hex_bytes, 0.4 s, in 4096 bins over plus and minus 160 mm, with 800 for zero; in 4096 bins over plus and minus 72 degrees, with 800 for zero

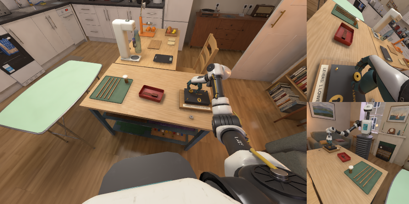R 298 555 537, 1 100 0, -78 1 63, 40, tips 15 20 124, 24 74 125, 6 75 125, -10 41 66, -21 39 59. Base. Head -9 50. Camera 1424, 0 80 61, 100 0 0

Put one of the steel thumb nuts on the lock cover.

C025CC7FB7F780154E9AE7FA7B681580081F800803826804801800810800800800800800800800800
